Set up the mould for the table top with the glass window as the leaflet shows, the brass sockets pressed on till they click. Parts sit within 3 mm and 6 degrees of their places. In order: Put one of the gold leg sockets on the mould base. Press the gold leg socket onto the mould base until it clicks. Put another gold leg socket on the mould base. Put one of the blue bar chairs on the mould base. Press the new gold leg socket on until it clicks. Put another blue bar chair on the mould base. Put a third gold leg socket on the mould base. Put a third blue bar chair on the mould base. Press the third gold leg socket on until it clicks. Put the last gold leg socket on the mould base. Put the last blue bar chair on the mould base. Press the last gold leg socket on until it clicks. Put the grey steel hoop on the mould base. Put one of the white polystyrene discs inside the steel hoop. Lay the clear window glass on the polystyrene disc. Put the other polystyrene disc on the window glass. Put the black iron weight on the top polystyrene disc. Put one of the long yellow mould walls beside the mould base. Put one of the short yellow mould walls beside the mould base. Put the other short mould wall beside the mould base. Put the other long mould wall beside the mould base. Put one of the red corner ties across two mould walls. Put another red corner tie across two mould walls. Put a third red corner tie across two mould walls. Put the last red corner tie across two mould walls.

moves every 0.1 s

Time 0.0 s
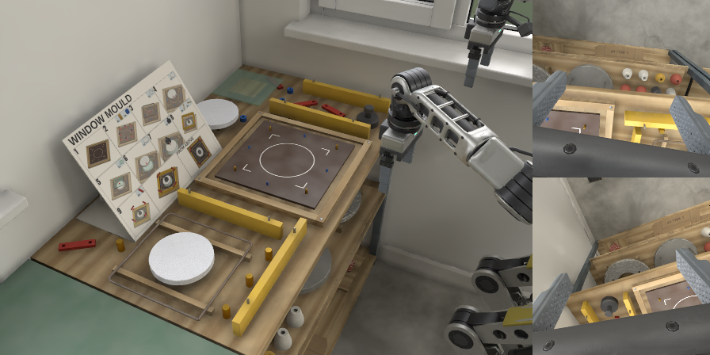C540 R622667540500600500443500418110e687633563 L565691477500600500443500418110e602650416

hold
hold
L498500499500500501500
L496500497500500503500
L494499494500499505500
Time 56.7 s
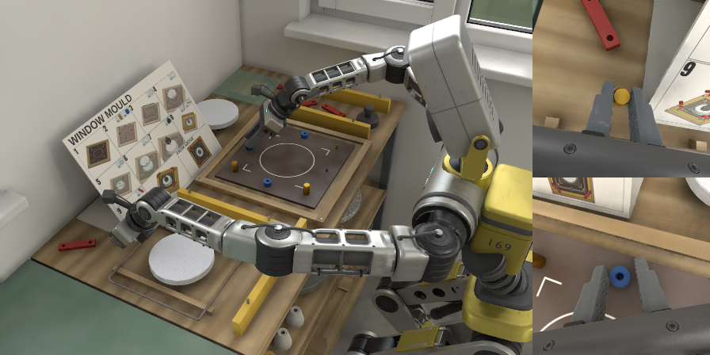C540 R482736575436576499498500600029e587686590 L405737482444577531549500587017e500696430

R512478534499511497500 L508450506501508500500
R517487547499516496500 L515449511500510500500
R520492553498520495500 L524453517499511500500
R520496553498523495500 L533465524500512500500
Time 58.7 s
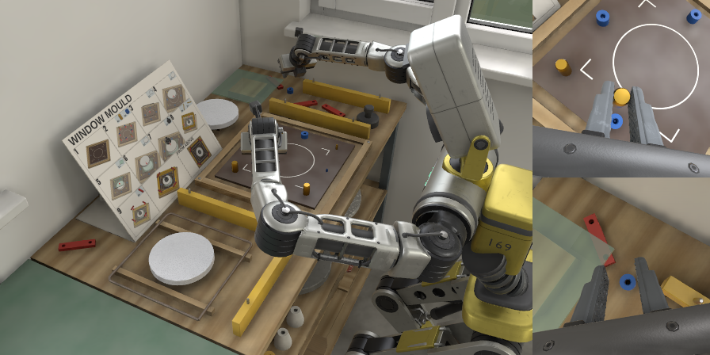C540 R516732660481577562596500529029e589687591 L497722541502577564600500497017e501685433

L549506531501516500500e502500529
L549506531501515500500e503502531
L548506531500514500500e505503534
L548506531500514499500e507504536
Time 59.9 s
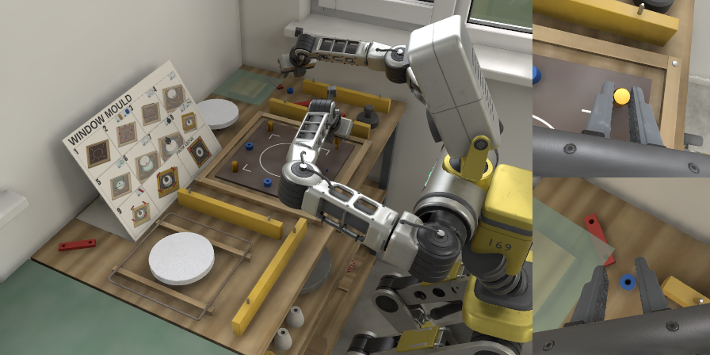C540 R516732660481577562596500530029e589687591 L547733572530577557588501453017e513691471

hold
hold
R501520500500500501500 L500501499500500499500
R501538500 L500504498501500498500
R500538500 L499507499
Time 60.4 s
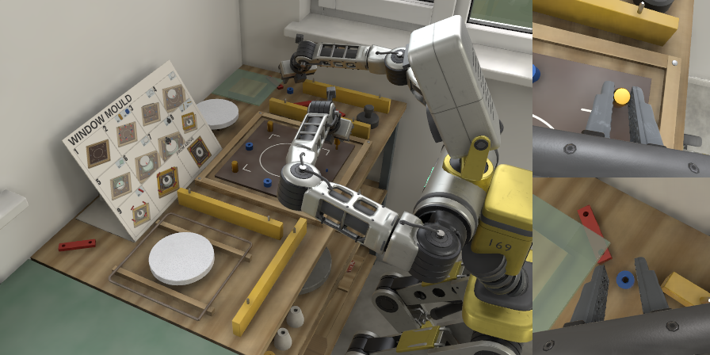C540 R516740660481577561596500529029e590690592 L547734572531576558588500453017e512692471

R499523499e497508500 L499508499
R500510499e497500499 L500510499
Re499499500 L500512500
L500511499
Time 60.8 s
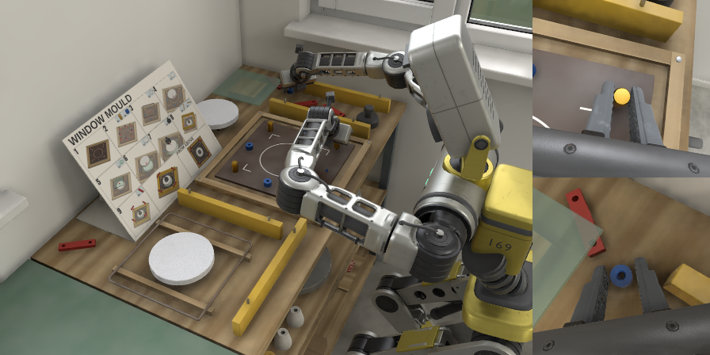C540 R516746660481576562596500529029e589691592 L547737572531575558588500453017e512694470

L500508500
R500501501
hold
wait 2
R499501500500500500471 L500508500498500501510
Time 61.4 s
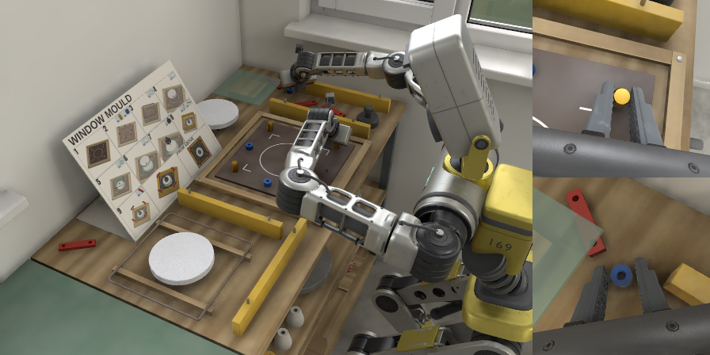C540 R516746660481576562596500530029e589692592 L547737572531575559589500453017e511694470

L500508500498500501509
L500505501
L500499500500500500500
L500493500
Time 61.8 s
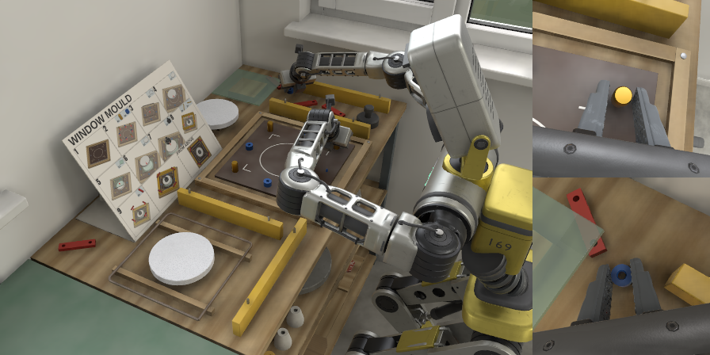C540 R516746660481576562596500529021e589692592 L547739572531576558588500453026e512694471

L500483500
L500477500
L501479500
L505486498
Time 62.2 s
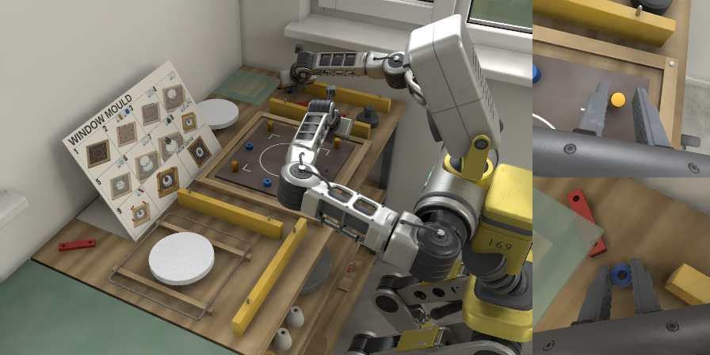C540 R516746660481576562596500530021e589691592 L547731572531576558588500453026e512690470

L512495495
L512502495
L506508498
L502511499
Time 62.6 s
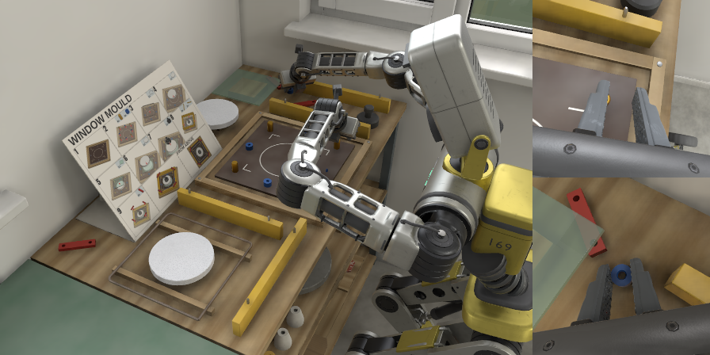C540 R516746660481576562596500530021e589691592 L551731570531576558589500453026e512689470

L501513499499500499500
L501513499498500499500
R500501501 L501517498496500499500
L501519498
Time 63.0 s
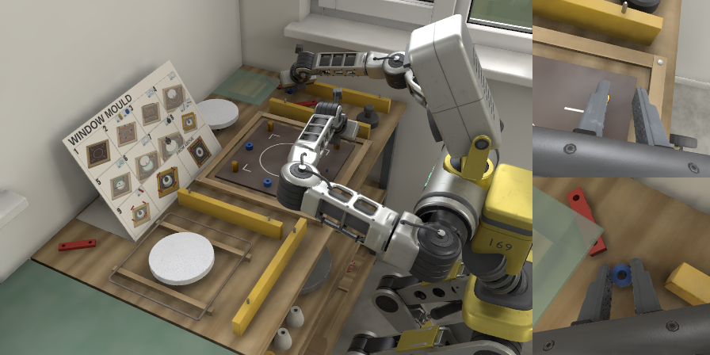C540 R516746660481576562596500530021e589692592 L552733570531575558588499453026e512690470

hold
hold
hold
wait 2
R499501502
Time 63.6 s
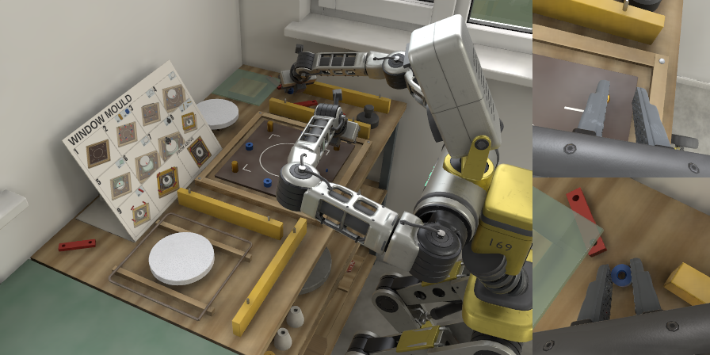C540 R516746660481576562596500530021e589692592 L552734570531575558589500454026e512691470

hold
hold
hold
R500486497499499500500 L499500498497500500500
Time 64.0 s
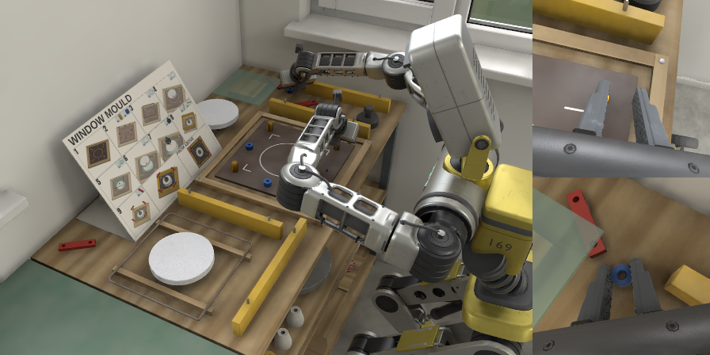C540 R516746660481576562596500530021e589692592 L552734570531575558589500454026e512691470

R502471492 L495487495498500501500
R505462478500498500500 L485484479498500501500
R508467464500498500500 L474489462496500502500
R510479453500497500500e529481509 L468497453493500503500
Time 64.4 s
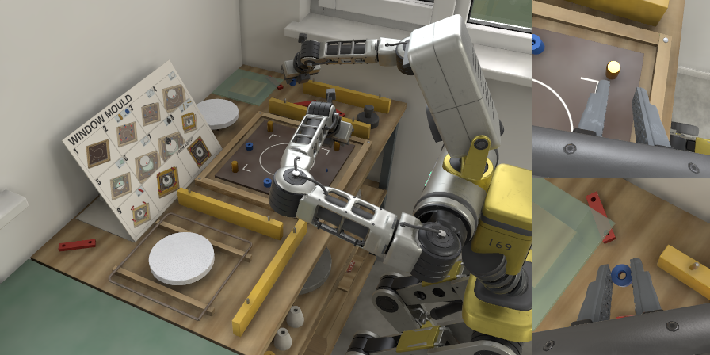C540 R518731649478576561595501532021e597682594 L543729559529579555589500454026e508687462

R511490447500497499500e526488507 L468498453492500504500
R511497445500497499500 L468498452491500504500
R510500444499496500500 L467498451490501504500e493489463
R511503444499496500500 L467498451489501505500
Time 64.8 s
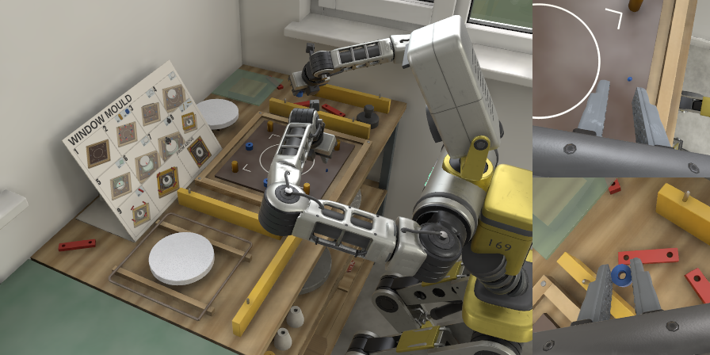C540 R522730628476576560593501537021e607677596 L531729542524586546589500454026e503684446

R511503443499496500500 L467498451489500506500
R510503443500496500500 L467499451489500506500
R510503443500496499500 L467499451489500505500
R511503443499496499500e493490494 L467498451488500505500
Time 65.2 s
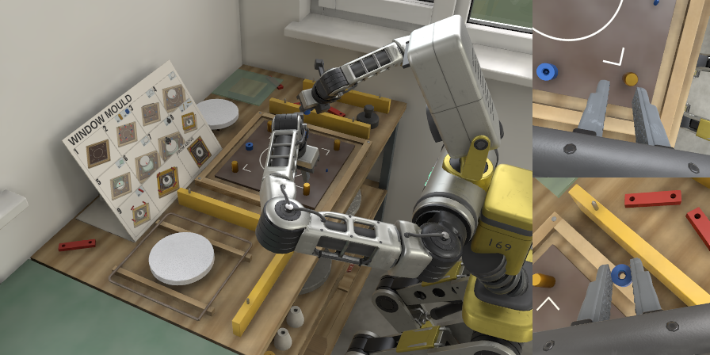C540 R526730602472576558590500543021e608675596 L515728518516594530589500454026e502681432

R511502443499496499500e490488492 L466498451488500506500
R511502444500496500500e486489491 L466497451489500506500
R510503444500496500500e481491489 L466498451489500505500
R511503443499496499500e478490486 L467498451490500505500
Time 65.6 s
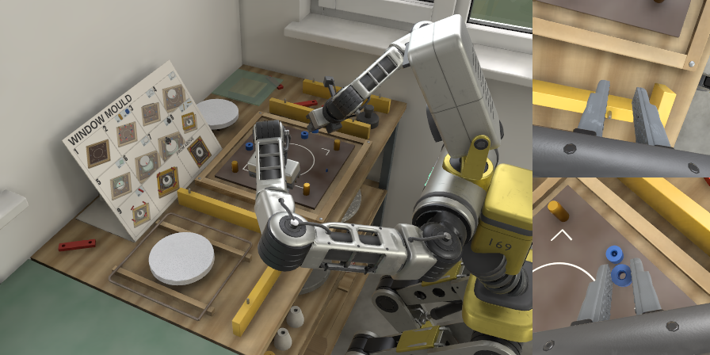C540 R531731578468576556587501549021e603670592 L501727498508599515589500454026e503679420

R511503444499497499500 L467499452490500505500
R511503444500497500500 L468502452491500505500
R510506446500497500500e468487473 L469509454492500504500
R509512453e469490472 L475519463494500503500
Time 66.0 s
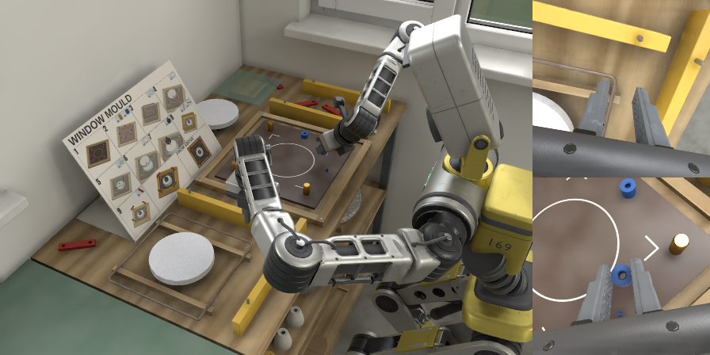C540 R535733554466576555585500552021e590665583 L487729478502600503589500454026e506681409

R507516463499498499500e473497476 L483526475495500502500
R504513479 L492519488
L497507497499500501500
L500500500
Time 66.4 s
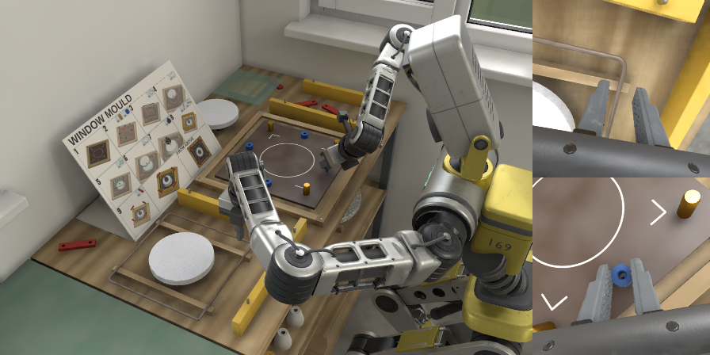C540 R536737547466577554584500554021e583665577 L484735474500600500588500453026e506684405

hold
R500500500
hold
R500501500501500501500 L496503493500500500503
R499503499 L488510478
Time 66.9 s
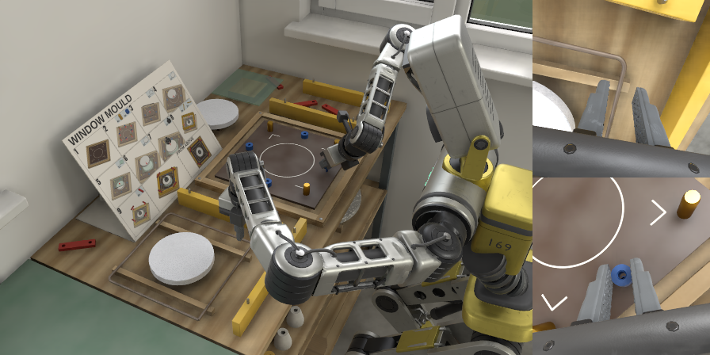C540 R536737547465577554584500554021e583665577 L483735473500600500588500453028e506684404

R499506499 L483515466500501500500e509508476
R499507499 L481516462e510508476
R500508500 L485516471
R500508500 L493518485
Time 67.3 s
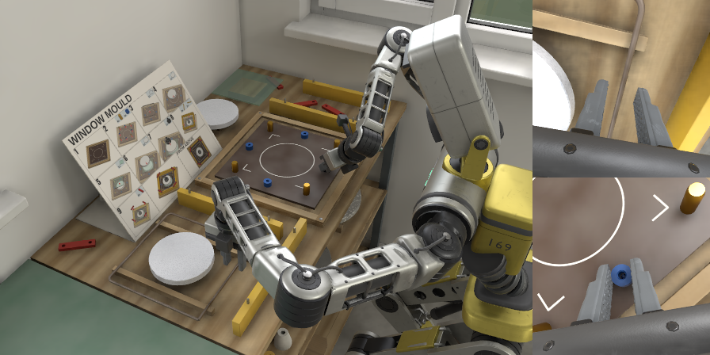C540 R536740546465576555584500554021e581666576 L476742459500600500588500453029e510688395

R500506500 L498514497
hold
hold
L500500500
hold
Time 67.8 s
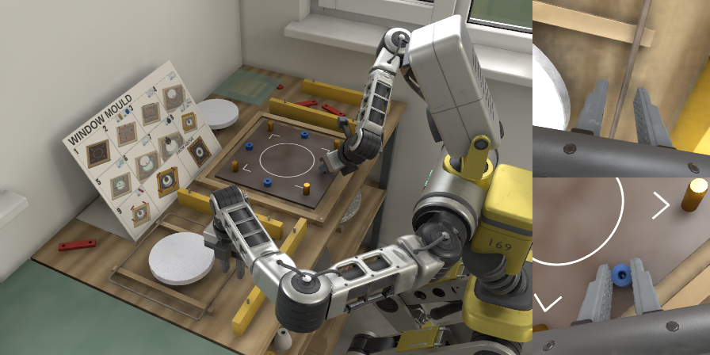C540 R536741546465576555584500554021e580667576 L475746458500600500588500453029e510689395

R501502500500500499510 L500500500500500500471
hold
hold
hold
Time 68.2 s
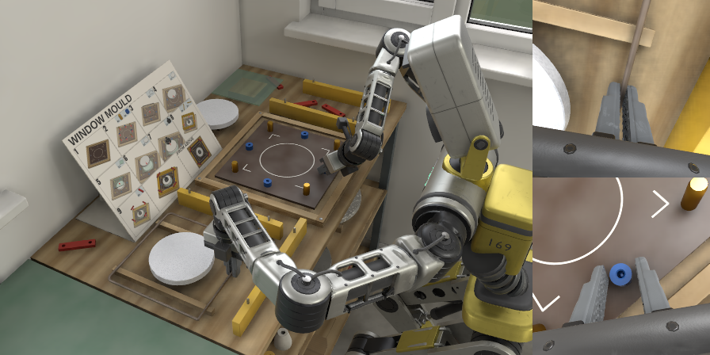C540 R536741546465576555584500554031e580667576 L475746458500600500588500453005e510689395

R500493501500501500500 L500491500500501500500
R502482502 L500477500500503500500
R508472507499504501500 L501462505500508501500
R518469514499507500500 L504453511501514501500
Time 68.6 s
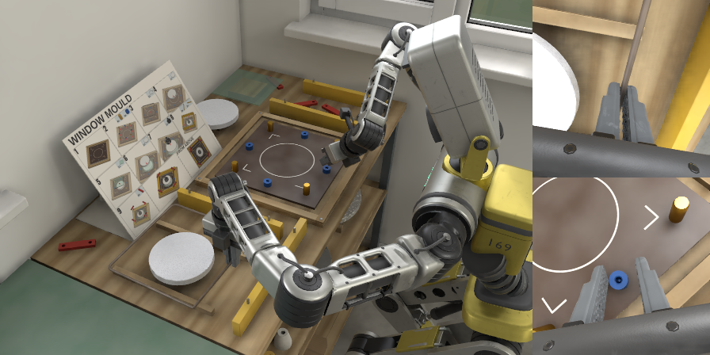C540 R538733548467576556587501550031e584664577 L476735459500600500584500446006e510687395

R526470521500510500500 L507453522501520501500
R531473525500512500500 L511461533501524501500e494480524
R532475527500514500500 L514474543501527501500e492482530
R532476527500514500500e538490512 L517487548501528501500e491488534
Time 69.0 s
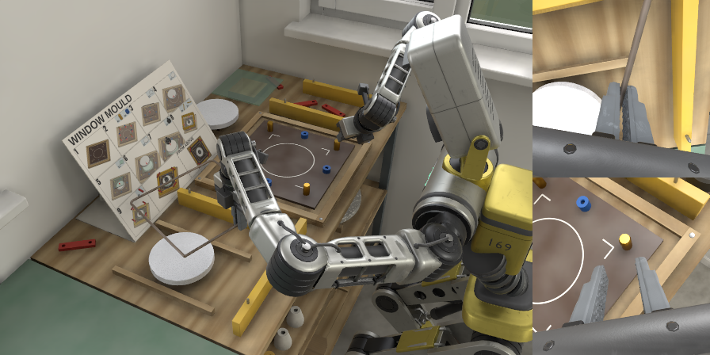C540 R552721559478577560594501534031e598660584 L481720474501600501559500419006e507679405

R530478525501511500500e540486507 L518496551502530501500e491494536
R527481522501509500500e538489505 L518501552502531501500e492497538
R520486516 L518502552502532501500e493498540
R509493508500503499500 L518503552502531501500e495500542
